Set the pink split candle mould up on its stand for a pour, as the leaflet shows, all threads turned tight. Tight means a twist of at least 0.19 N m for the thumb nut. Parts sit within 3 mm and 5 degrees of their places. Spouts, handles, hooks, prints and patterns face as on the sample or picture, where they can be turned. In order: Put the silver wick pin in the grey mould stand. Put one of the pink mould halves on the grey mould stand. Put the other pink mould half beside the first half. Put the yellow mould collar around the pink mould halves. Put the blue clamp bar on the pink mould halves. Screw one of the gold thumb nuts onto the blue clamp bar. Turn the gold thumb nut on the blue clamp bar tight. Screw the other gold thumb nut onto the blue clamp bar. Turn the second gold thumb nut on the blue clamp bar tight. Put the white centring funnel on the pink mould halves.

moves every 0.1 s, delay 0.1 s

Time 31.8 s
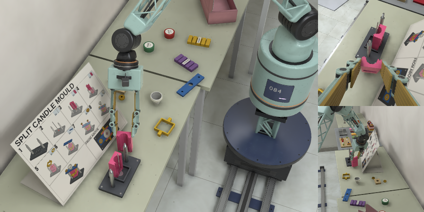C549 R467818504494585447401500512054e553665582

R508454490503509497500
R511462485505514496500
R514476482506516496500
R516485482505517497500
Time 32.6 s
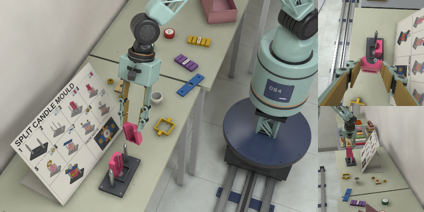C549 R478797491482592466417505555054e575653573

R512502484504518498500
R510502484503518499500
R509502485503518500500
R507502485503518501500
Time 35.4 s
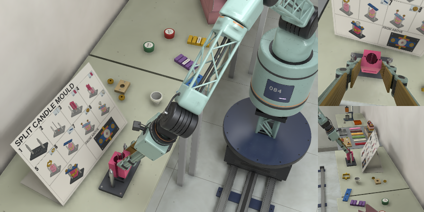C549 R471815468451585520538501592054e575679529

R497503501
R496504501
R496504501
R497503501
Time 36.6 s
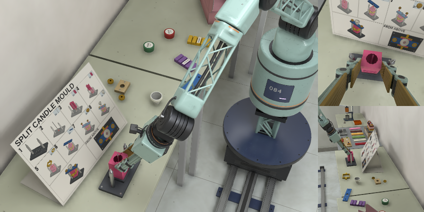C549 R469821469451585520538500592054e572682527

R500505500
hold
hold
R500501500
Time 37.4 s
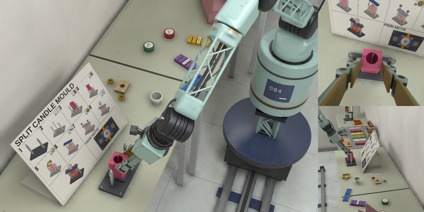C549 R469822469451585520538501592065e572683527

hold
hold
hold
R501487501
R503475505500501500540
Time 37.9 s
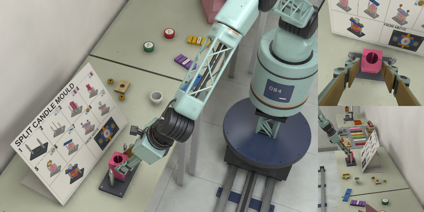C549 R469821469450585520538501592061e573682528

R513474519499502499540
R522484533500502499540
R527495542500503499540
R530505543500504498540
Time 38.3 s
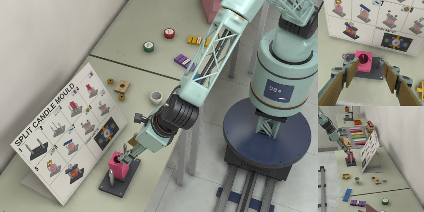C549 R476813479451585520540502592083e579670537

R529512544501504498530
R530514544501504498500
R529516543501504498500
R529517543501504497500
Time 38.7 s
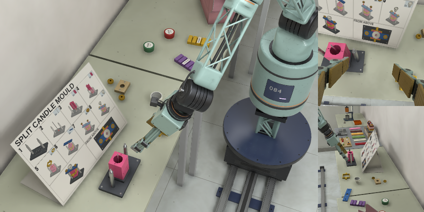C549 R490819500452585521545503589120e584662545

R528517542501504497500
R528516541501504497500
R527517539502504498500
R525519537502504498500
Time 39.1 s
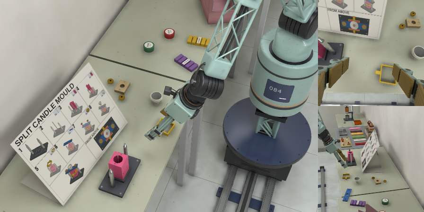C549 R501825516455586523548502588120e587658550

R517521526501504498500
R509519515
R504513506
hold
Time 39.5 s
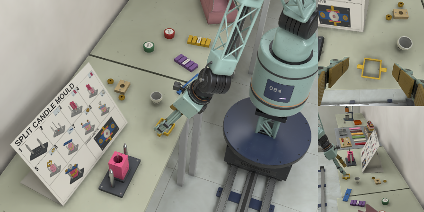C549 R508833525456586525551501586120e585659549

hold
hold
R498508501
R496515502
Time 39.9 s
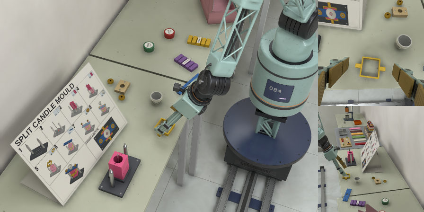C549 R508834526457587525551500586120e584660549

R495519503
R496518503
R496517502
R497514501
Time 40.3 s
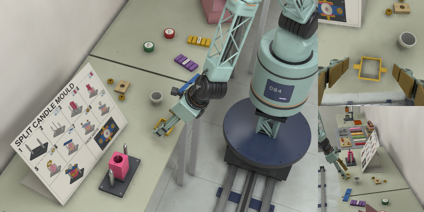C549 R506843527457587526552500586120e579665545

R499507501
hold
hold
R500499500500500500470
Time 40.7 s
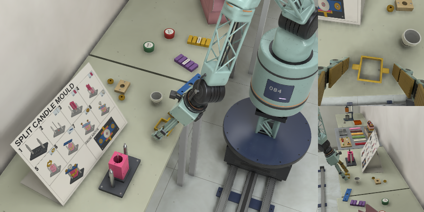C549 R505844527457587526551500586120e578666544

R499500500
hold
hold
hold
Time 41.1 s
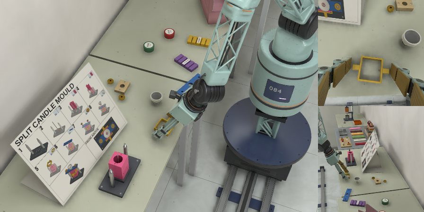C549 R505844527457587526552500586099e578666544

hold
hold
hold
R500487500
R499474499500498499500
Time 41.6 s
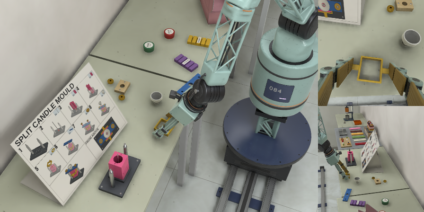C549 R505843527457586526551500586098e579665545

R496463493500494497500
R490462487500490495500
R487466483500486494500
R484474481499484494500
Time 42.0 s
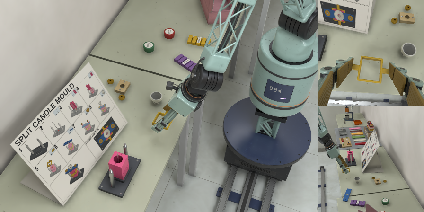C549 R502827522460589520538497592098e585656555

R483481480499483495500
R484484480499482496500
R484486480499482496500
R485486480498482497500
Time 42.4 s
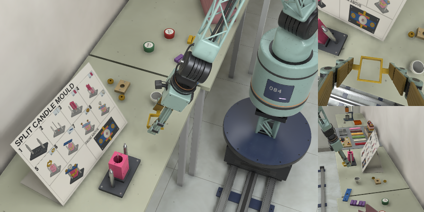C549 R494819512463593508510495599098e584654560

R484489480498482497500
R484490481497482497500
R484491480497482498500
R485491481497482499500
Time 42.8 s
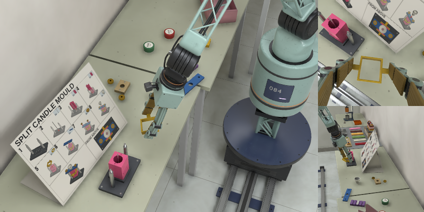C549 R488815505467594498486497599098e581654563

R485491480497482499500
R484491480497481499500
R485491480497481500500
R484492481497482501500
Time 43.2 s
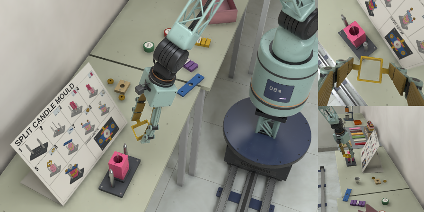C549 R481811496470594486459500591098e577655564

R485492480496482501500
R485492480496482501500
R485492480496482502500
R485492480496482503500
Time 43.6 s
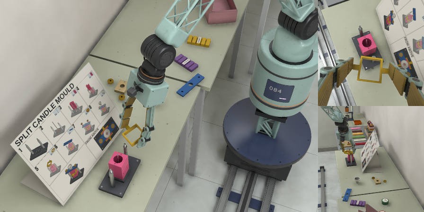C549 R473807487474593474433503575098e573658565

R485492480495482503500
R484493480495482503500
R484494481495483504500
R486494480495483504500
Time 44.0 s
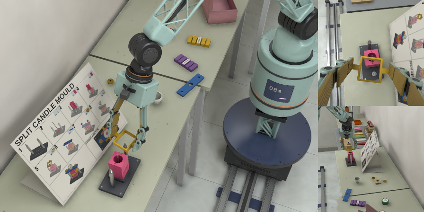C549 R467804479478591464418503557098e567662565

R486496480494483505500
R487503482495485505500
R492515490496491503500
R498527497
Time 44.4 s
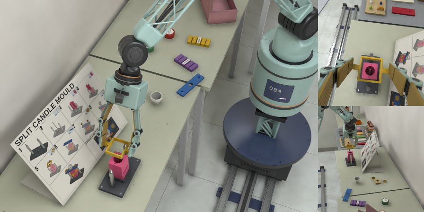C549 R462807472482587455408500538098e560667564

R500530500
R501523500
R501514501
hold
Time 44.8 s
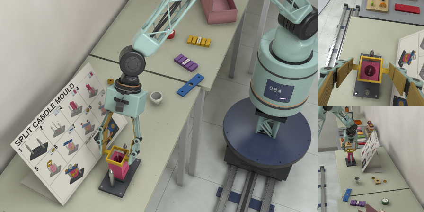C549 R462815472481587454408501539098e557670562

hold
hold
hold
R500502500
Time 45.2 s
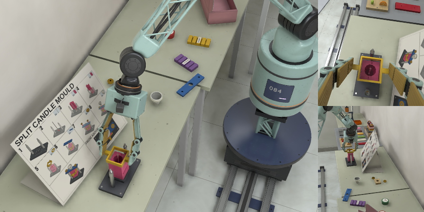C549 R462815472481587454408500539098e557670562

R500505500500500501500
R500506500
R501505500
R501505500
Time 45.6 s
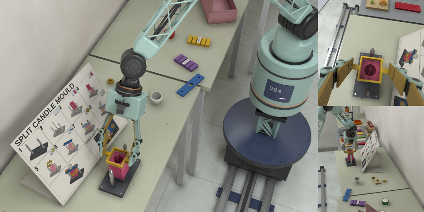C549 R462817472480587454408500539098e556671561

R500506500
R500506500
R500509500
R500510500
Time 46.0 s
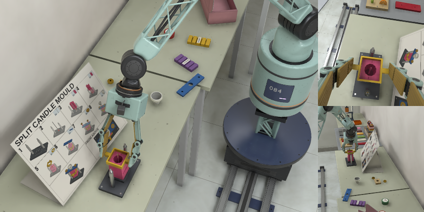C549 R462818472480586454408499539098e556671561

R500512500
R501513500
R501515499
R501516499
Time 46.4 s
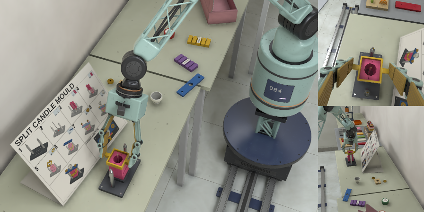C549 R462819472480586454408499539098e555672561

R500517500
R501516500
R501516499
R501516499
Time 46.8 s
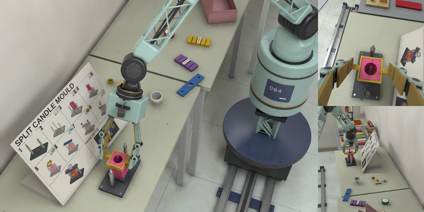C549 R462822472480586454408499539098e555673560

R500516500
R500516500
R500516499
R501515499
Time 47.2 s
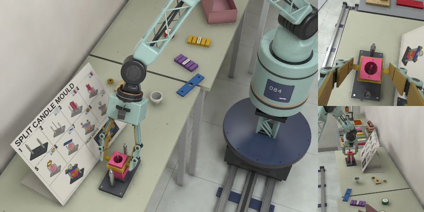C549 R462825472480586454408500539098e553674560

R501515500
R500516500
R500517500
R500516499
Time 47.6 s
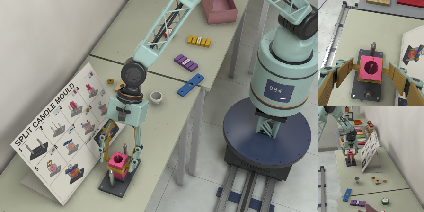C549 R462827472480586454408499539098e553675559

R501516499
R501516499
R501516500
hold
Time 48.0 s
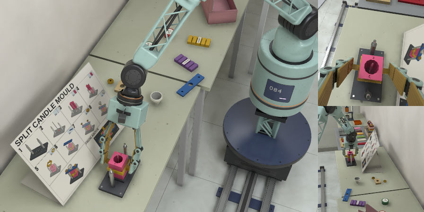C549 R462829472480586454408499539098e552676559

hold
R500501499
hold
hold
